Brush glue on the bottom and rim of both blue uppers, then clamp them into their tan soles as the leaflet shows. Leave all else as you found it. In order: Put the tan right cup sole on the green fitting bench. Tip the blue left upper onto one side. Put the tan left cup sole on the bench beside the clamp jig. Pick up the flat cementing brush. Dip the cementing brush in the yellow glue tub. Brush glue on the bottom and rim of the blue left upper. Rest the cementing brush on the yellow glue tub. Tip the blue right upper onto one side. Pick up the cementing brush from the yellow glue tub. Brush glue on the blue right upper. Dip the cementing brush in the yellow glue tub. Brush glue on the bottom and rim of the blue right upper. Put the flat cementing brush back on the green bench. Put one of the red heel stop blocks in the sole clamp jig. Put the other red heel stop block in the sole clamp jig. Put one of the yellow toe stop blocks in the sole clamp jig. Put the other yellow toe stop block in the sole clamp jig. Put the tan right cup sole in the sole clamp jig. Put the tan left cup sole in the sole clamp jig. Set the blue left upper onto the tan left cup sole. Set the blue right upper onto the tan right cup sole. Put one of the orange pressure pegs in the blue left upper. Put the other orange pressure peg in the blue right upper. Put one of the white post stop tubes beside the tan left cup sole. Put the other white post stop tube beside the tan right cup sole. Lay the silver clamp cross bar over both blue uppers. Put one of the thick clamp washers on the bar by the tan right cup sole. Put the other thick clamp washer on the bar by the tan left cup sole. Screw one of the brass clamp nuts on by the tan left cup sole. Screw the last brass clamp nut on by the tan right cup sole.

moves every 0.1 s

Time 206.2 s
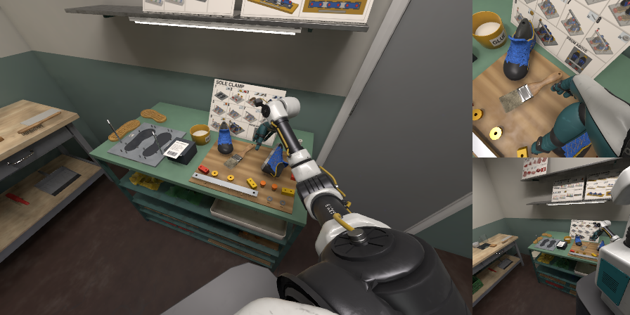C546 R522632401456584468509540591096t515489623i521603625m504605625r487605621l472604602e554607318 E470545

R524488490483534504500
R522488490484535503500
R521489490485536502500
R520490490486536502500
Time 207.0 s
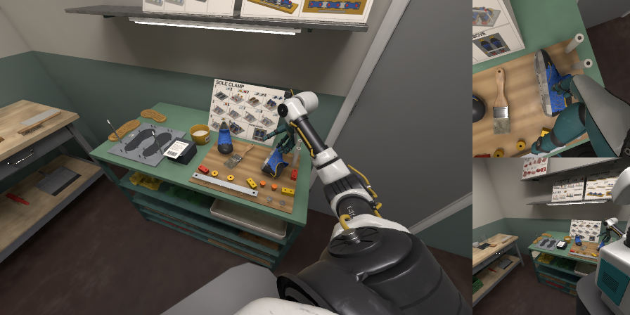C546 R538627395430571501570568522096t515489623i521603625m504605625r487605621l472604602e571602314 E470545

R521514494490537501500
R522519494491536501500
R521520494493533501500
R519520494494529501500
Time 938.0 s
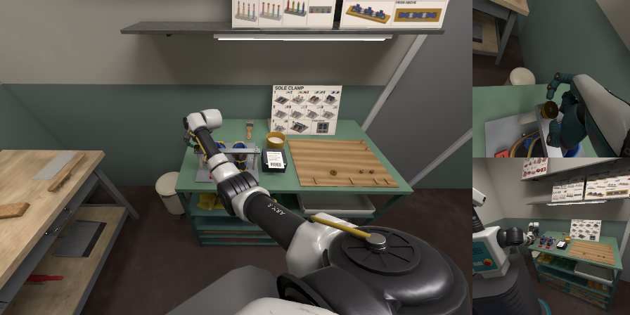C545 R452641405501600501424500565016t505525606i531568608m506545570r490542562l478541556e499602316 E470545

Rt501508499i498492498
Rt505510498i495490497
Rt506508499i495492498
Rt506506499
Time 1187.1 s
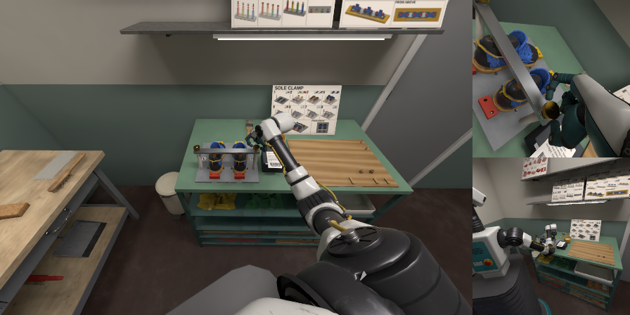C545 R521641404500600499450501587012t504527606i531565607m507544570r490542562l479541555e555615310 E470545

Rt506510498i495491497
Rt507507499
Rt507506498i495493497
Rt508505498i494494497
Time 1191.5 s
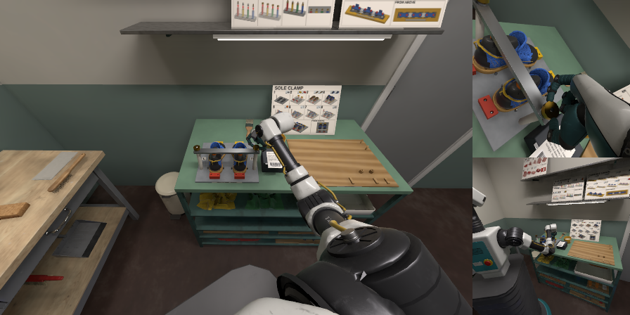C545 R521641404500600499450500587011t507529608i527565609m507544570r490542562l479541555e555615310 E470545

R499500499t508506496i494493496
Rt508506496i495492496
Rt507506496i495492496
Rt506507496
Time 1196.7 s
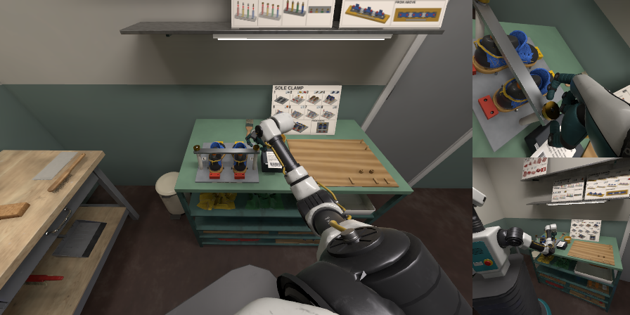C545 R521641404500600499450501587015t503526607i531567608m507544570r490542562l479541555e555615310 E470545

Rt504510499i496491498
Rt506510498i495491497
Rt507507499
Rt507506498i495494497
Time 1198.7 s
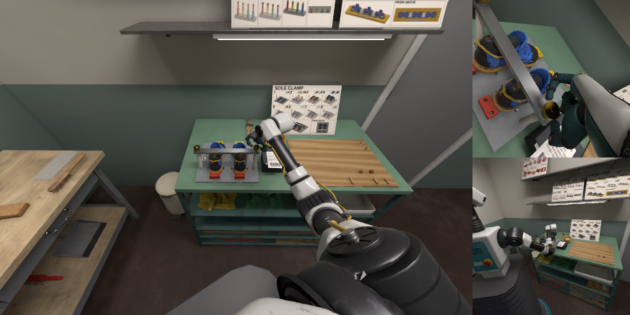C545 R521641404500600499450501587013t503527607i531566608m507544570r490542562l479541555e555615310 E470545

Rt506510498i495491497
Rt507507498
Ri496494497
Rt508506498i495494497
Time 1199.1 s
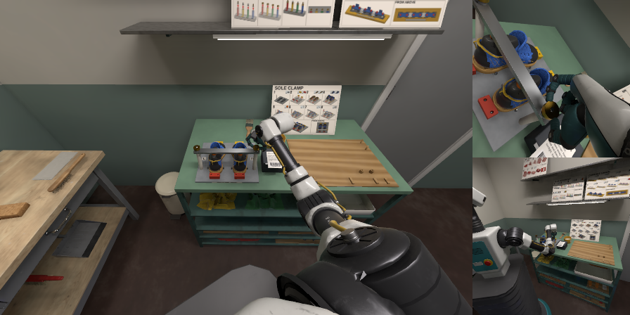C545 R521641404500600499450500587009t506529607i529563608m507544570r490542562l479541555e555615310 E470545

Rt508506498i494494497
Rt509505497i494494496
Rt509505496i494493496
Rt508506496i494492496
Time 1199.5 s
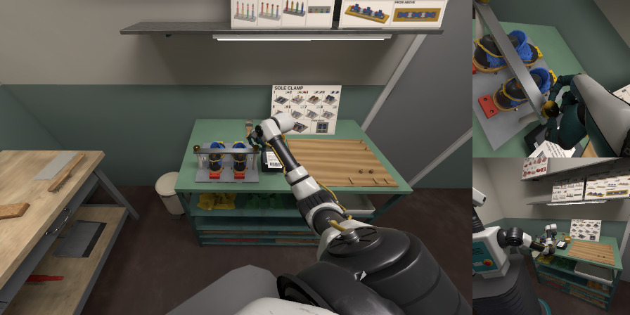C545 R521641404500600499450501587012t512528608i524567609m507544570r490542562l479541555e555615310 E470545

Rt507506496
Rt505506496i497492496
Rt501498499i498500499
Rt501497499i499503499
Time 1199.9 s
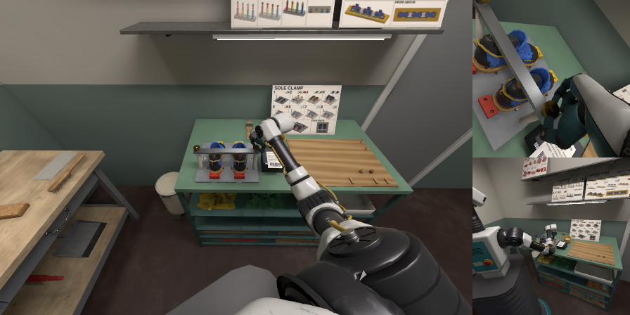C545 R521641404500600499450500587014t517526607i517567608m507544570r490542562l479541555e555615310 E470545

Rt500496500i500504500
R499498499t497498500i503503500
Rt492500500i508500500
Rt488502500i512497500
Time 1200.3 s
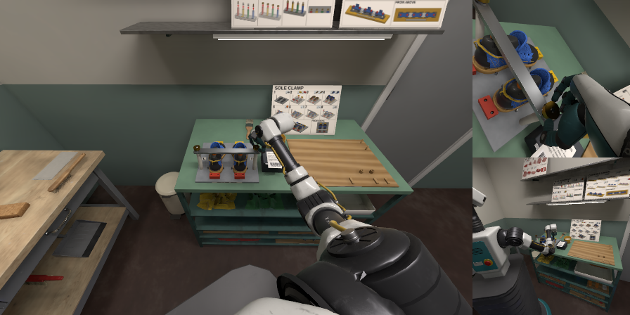C545 R521641404500600499450501587019t514523607i521570608m507544570r490542562l479541555e555615310 E470545

Rt488503500i511496500
Rt494504500i506495500
Rt500507499i499493499
Rt505510498i495491497
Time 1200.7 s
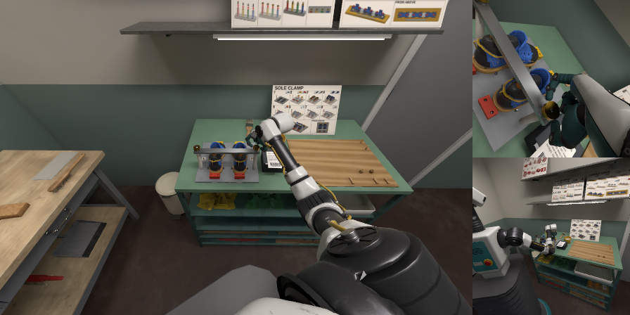C545 R521641404500600499450501587012t504528607i530564608m507544570r490542562l479541555e555615310 E470545

Rt507508498i495492497
hold
Rt507506498i495493497
Rt507506498i495494497
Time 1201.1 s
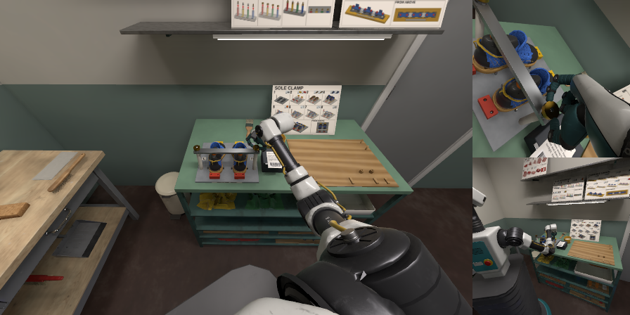C545 R521641404500600499450501587010t506529607i528564608m507544570r490542562l479541555e555615310 E470545

Rt508505497i494494496
Rt509505497i494493496
Rt509506496i494493496
Rt508506496i495492496
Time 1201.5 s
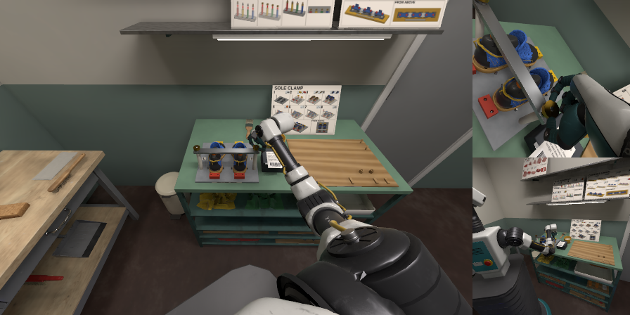C545 R521641404500600499450501587013t513528608i522567609m507544570r490542562l479541555e555615310 E470545

hold
Rt502498499i498499499
Rt501498499i499502499
Rt501496499i500504499
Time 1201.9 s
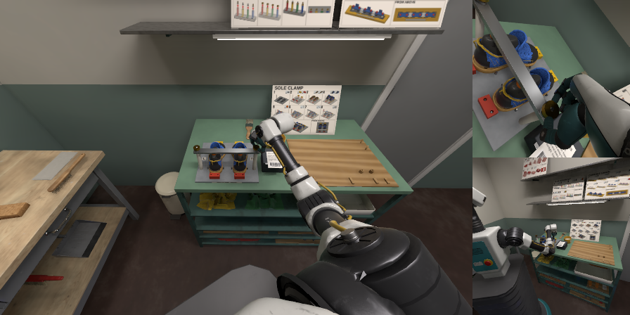C545 R521641404500600499450500587016t517525607i518567608m507544570r490542562l479541555e555615310 E470545

Rt499498500i502504500
Rt494499500i506502500
Rt489501500i510498500
Rt487503500i511496500
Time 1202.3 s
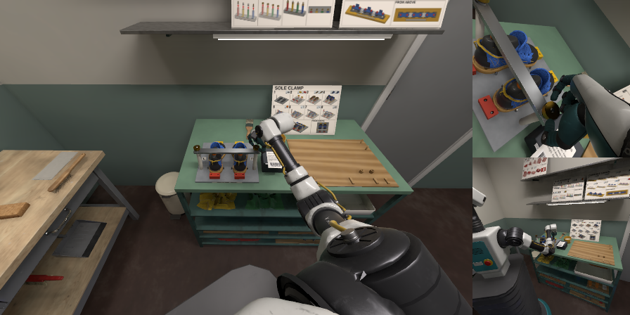C545 R521641404500600499450501587019t512524607i524570608m507544570r490542562l479541555e555615310 E470545

Rt491504500i508495500
Rt498506499i502494499
Rt504509499i497491498
Rt506510498i495490497
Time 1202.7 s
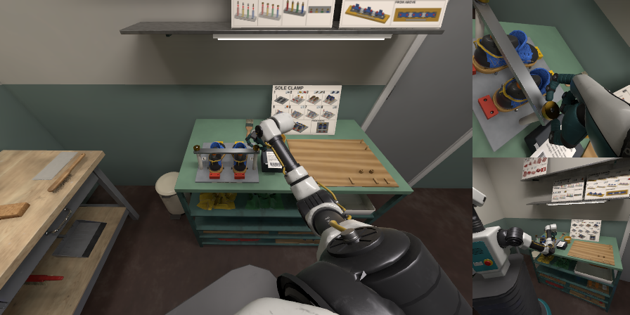C545 R521641404500600499450501587010t504529606i530563607m507544570r490542562l479541555e555615310 E470545

Rt506507499i495493498
Rt507506498
Rt508506498i495494497
Rt508506497i494494496
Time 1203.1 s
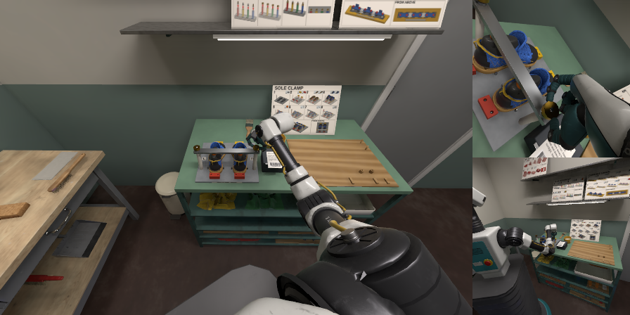C545 R521641404500600499450500587010t507529608i528564609m507544570r490542562l479541555e555615310 E470545

Rt509505497i494493496
Rt509505496i494493496
Rt508506496i495492496
Rt507506496i496492496
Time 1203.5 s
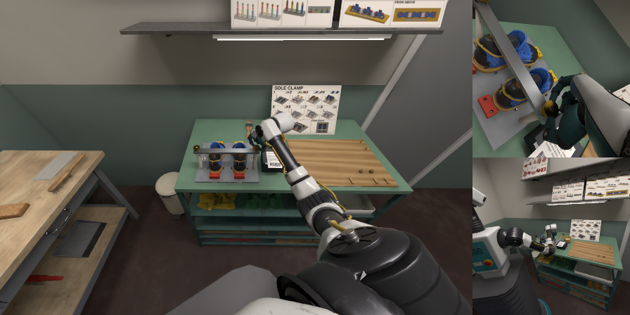C545 R521641404500600499450500587013t514528608i521567609m507544570r490542562l479541555e555615310 E470545

Ri497492496
Rt501498499i497500499
Rt500497499i499504499
Rt500496500
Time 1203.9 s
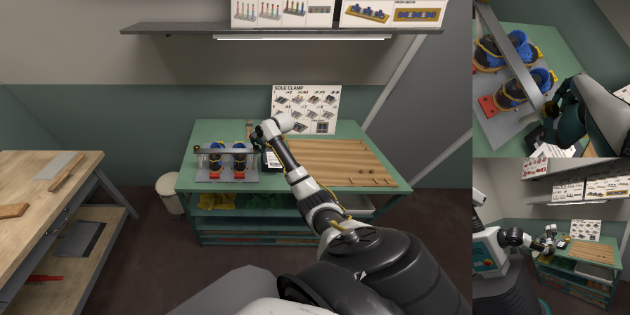C545 R521641404500600499450500587016t517525607i517568608m507544570r490542562l479541555e555615310 E470545

Rt496498500i504503500
Rt491500500i509500500
Rt487502500i512497500
Rt489503500i511496500
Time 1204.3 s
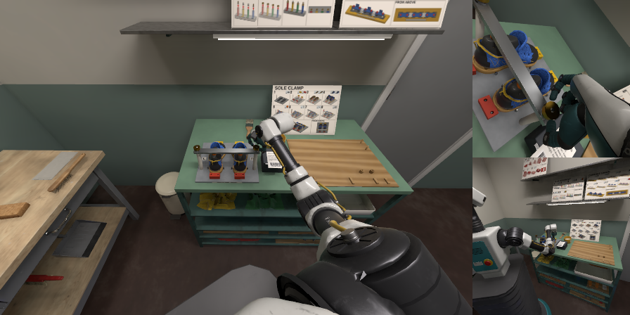C545 R521641404500600499450501587018t509524607i526570608m507544570r490542562l479541555e555615310 E470545

Rt495505500i504494500
Rt502508499i499492499
Rt506510498i495490497
Rt507508499i495492498
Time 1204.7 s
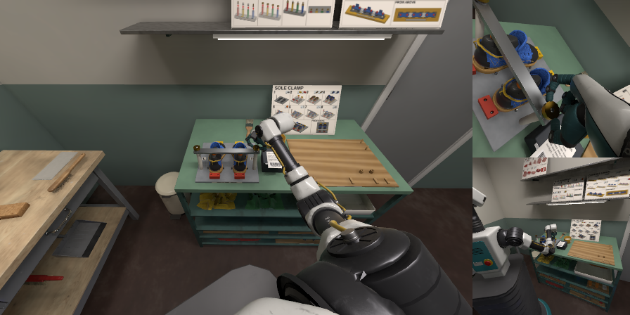C545 R521641404500600499450501587009t505529607i530563607m507544570r490542562l479541555e555615310 E470545

hold
Rt507506498i495494497
Rt508506497i495494496
Rt508506497i494494496
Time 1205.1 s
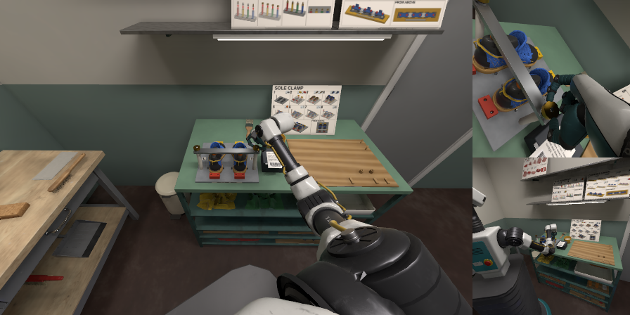C545 R521641404500600499450501587010t507529608i527565609m507544570r490542562l479541555e555615310 E470545

Rt509505496i494493496
Rt509506496i494492496
Rt508506496i495492496
hold
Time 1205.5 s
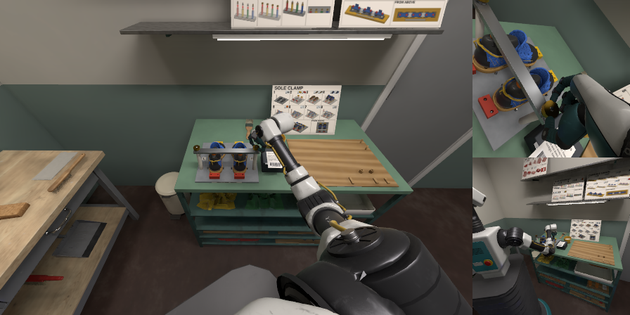C545 R521641404500600499450500587013t516527608i520567609m507544570r490542562l479541555e555615310 E470545

Rt501498499i497499499
Rt501497499i499502499
Rt500496499i499504499
Rt498498500i502504500
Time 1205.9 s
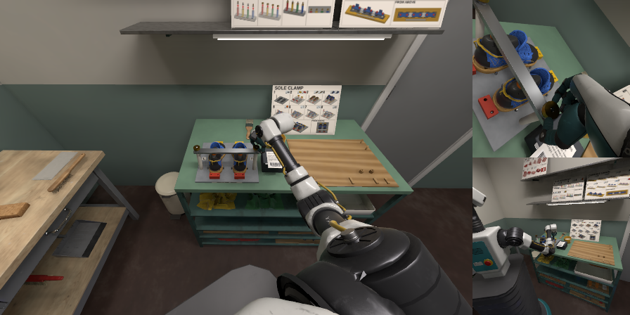C545 R521641404500600499450500587018t517524607i517568607m507544570r490542562l479541555e555615310 E470545

Rt493500500i507502500
Rt488502500i511498500
Rt488503500i512496500
Rt492504500i507495500
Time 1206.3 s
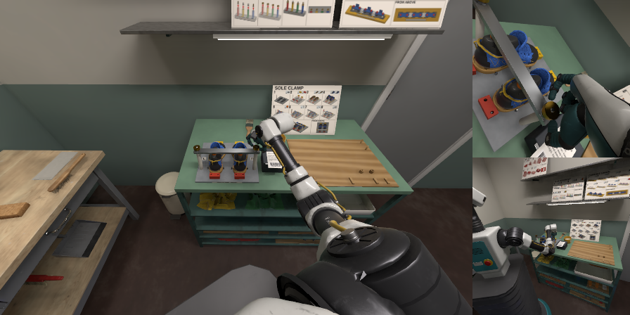C545 R521641404500600499450501587017t506525607i528569608m507544570r490542562l479541555e555615310 E470545

Rt499506499i501493499
Rt504509499i496491498
Rt506510498i495491497
Rt507506499
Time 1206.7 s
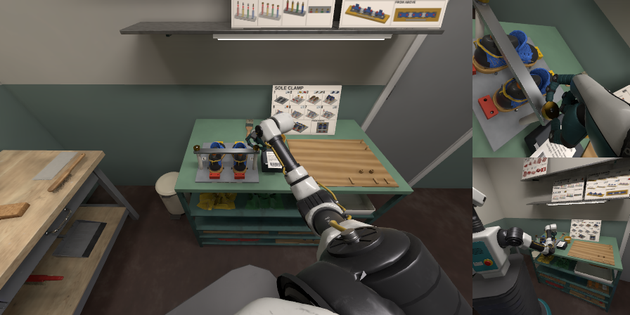C545 R521641404500600499450501587009t504530607i530563608m507544570r490542562l479541555e555615310 E470545

Ri495494497
Rt508505498i494494497
Rt508505497
Rt509505497i494493496
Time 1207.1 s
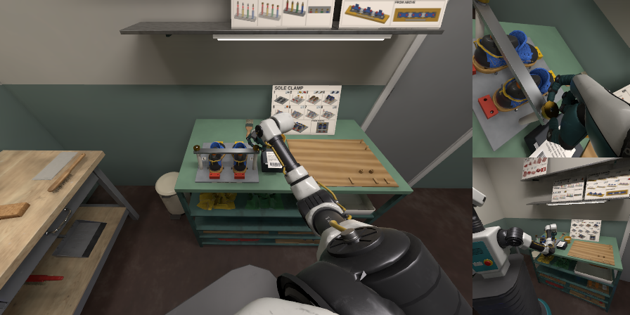C545 R521641404500600499450500587011t508529608i526566609m507544570r490542562l479541555e555615310 E470545

Rt508505496i494492496
Rt508506496i494492496
Rt507506496
hold
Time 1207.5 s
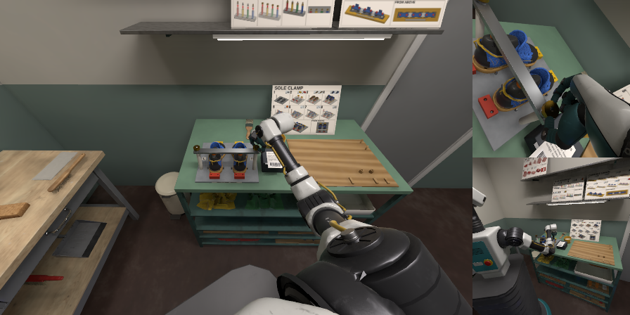C545 R521641404500600499450500587014t516527607i518567609m507544570r490542562l479541555e555615310 E470545

Rt501498499i499501499
Rt500497499i499504499
Rt499497500i501504500
Rt495498500i505503500
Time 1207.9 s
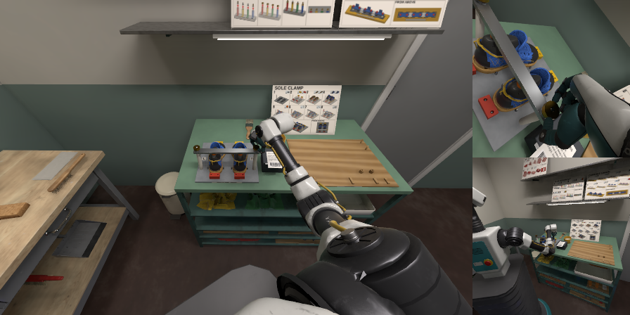C545 R521641404500600499450500587018t517524606i517570608m507544570r490542562l479541555e555615310 E470545

Rt490500500i510499500
Rt487502500i512496500
Rt490504500i509495500
Rt497506499i503494499
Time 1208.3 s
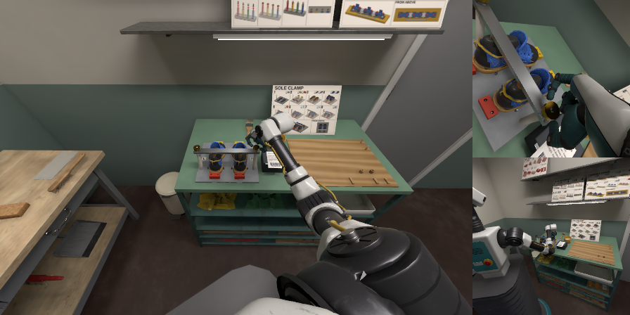C545 R521641404500600499450501587016t504525607i530567608m507544570r490542562l479541555e555615310 E470545

Rt503509499i497492498
Rt506510498i495491497
Rt506507499i495493498
Rt507506498
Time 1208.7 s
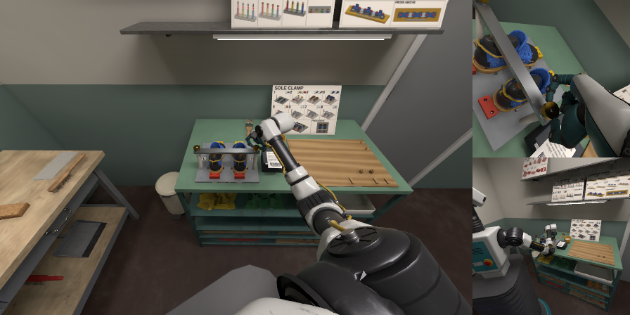C545 R521641404500600499450500587009t505530607i529563608m507544570r490542562l479541555e555615310 E470545

Rt507506498i495494497
Rt508506497i495494496
R499500499t508505497i494493496
Rt509505497i494493496
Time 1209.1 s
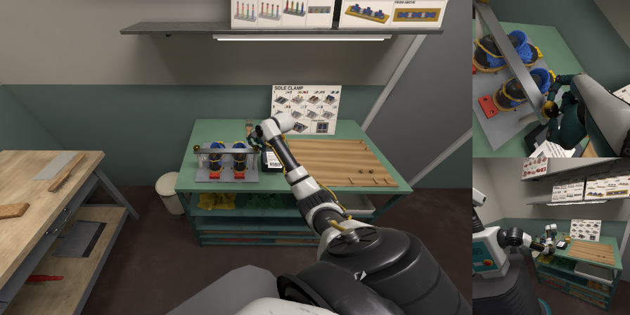C545 R521641404500600499450500587011t509529608i526566609m507544570r490542562l479541555e555615310 E470545

Rt508506496i494492496
Rt507506496i495492496
Rt506507496
Rt502498499i498500499
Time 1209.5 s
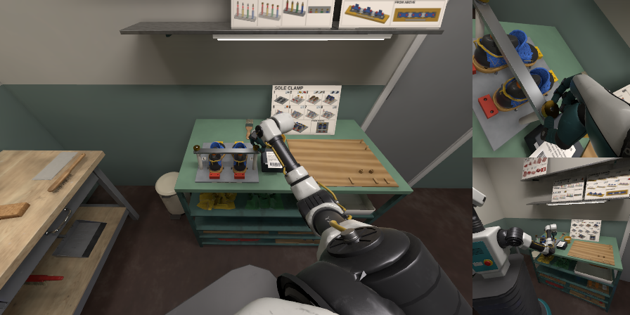C545 R521641404500600499450500587014t517527607i518567608m507544570r490542562l479541555e555615310 E470545

Rt501497499i500503499
Rt500496500i500504500
Rt497498500i503503500
Rt492500500i508501500
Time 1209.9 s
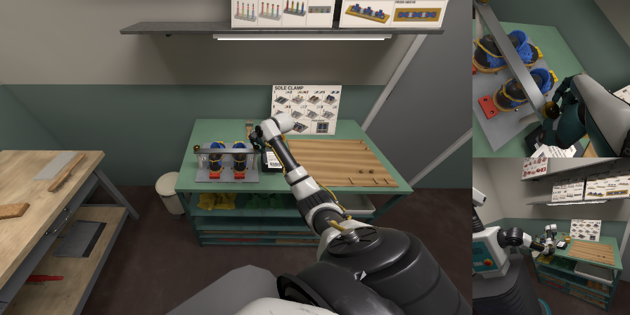C545 R521641404500600499450500587019t517523607i518570608m507544570r490542562l479541555e555615310 E470545

Rt488502500i512498500
Rt488503500i511496500
Rt493505500i505494500
Rt500507499i499492499
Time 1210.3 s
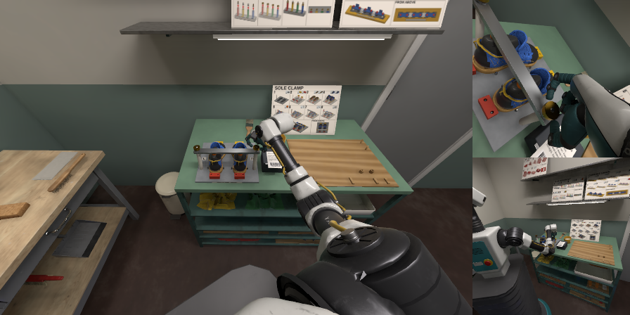C545 R521641404500600499450501587015t504526607i531567608m507544570r490542562l479541555e555615310 E470545

Rt505510498i495490497
Rt507508498i495492497
hold
Rt507506498i495494497
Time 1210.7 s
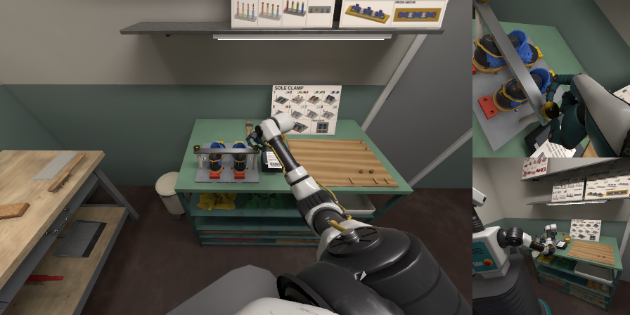C545 R521641404500600499450500587010t505529607i529563608m507544570r490542562l479541555e555615310 E470545

Rt507506498
Rt508505497i494494496
Rt509505497i494493496
Rt509505496i494493496
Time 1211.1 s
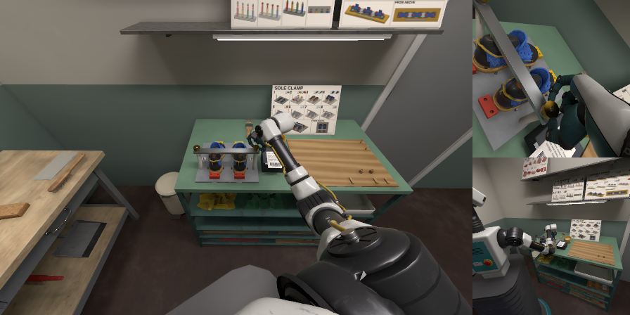C545 R521641404500600499450501587012t510529608i524567609m507544570r490542562l479541555e555615310 E470545

Rt508506496i495492496
Rt506506496
Rt502498499i497499499
Rt501498499i499502499
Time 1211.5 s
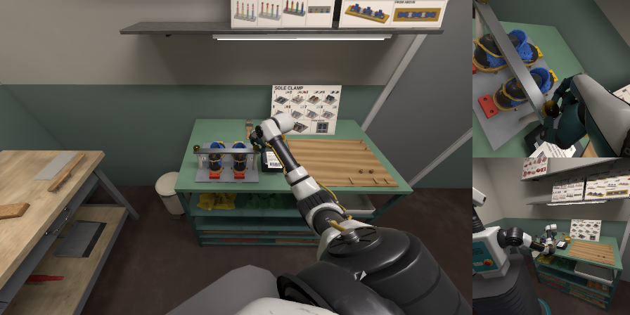C545 R521641404500600499450500587014t517526607i518567608m507544570r490542562l479541555e555615310 E470545

Rt501497499i500504499
Rt499498500i502504500
Rt494499500i506502500
Rt489501500i510498500
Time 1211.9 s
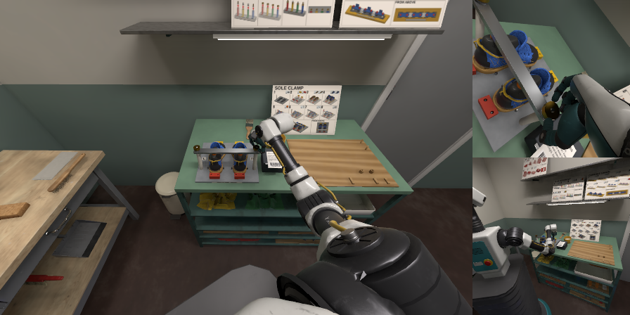C545 R521641404500600499450500587019t516523607i520571608m507544570r490542562l479541555e555615310 E470545

Rt487502500i512496500
Rt491504500i508495500
Rt498506499i502494499
Rt503509499i496491498
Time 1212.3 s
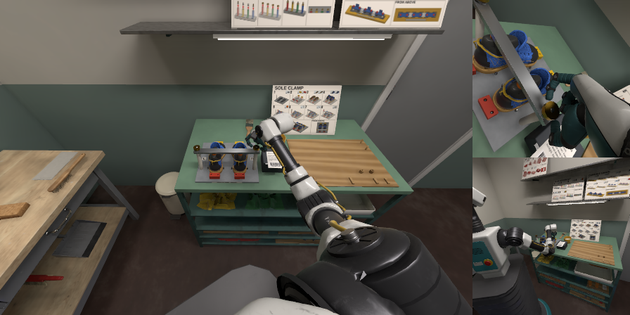C545 R521641404500600499450501587013t503527607i531565607m507544570r490542562l479541555e555615310 E470545

Rt506510498i495490497
Rt507507499i496493498
Rt507506498i495494497
Rt507506498i494494497
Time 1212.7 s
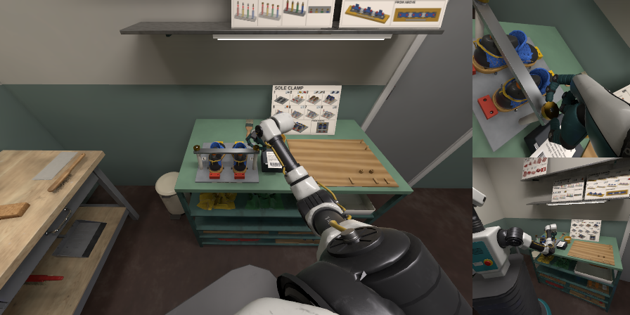C545 R521641404500600499450500587010t506529607i529563608m507544570r490542562l479541555e555615310 E470545

Rt508506497i494494496
Rt508505497i494493496
Rt509505496i494493496
Rt509506496i495492496
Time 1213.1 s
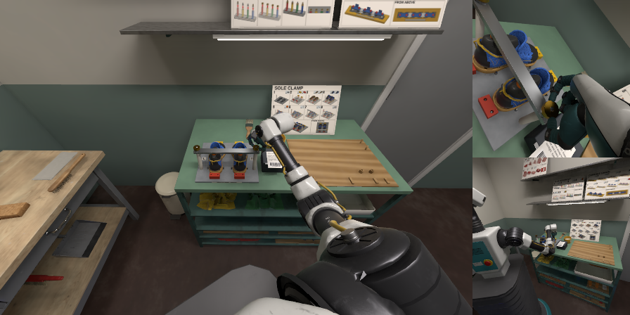C545 R521641404500600499450500587013t512528608i523567609m507544570r490542562l479541555e555615310 E470545

Ri496492496
Rt505507496
Rt501498499i498500499
Rt501497499i500504499
